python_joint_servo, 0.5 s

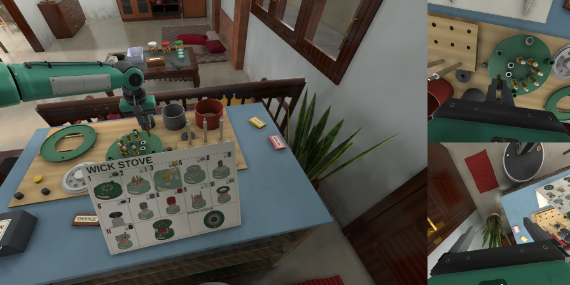R joints 164 71 -126 110 -57 115 -140, 389 -427 543, 0 0 -100, 0 100 0, 110. L joints 101 37 -116 82 101 -71 52, 680 255 180, 1 -1 -100, -19 98 -1, 11. Torso joints 686. Base. Head 0 47. Camera 135 -1 677, 68 0 -73, 0 -100 0
right.servo_j([2.871, 1.239, -2.204, 1.925, -0.991, 2.015, -2.452])
right.gripper.move(0.110)
left.servo_j([1.760, 0.647, -2.026, 1.437, 1.771, -1.244, 0.911])
left.gripper.move(0.011)
torso.move(0.686)
base.move(0.000, 0.000, 0.000)
head.move(0.000, 0.819)

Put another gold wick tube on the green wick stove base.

left.servo_j([1.729, 0.702, -2.026, 1.426, 1.744, -1.230, 0.856])
left.gripper.move(0.000)
head.move(-0.002, 0.818)
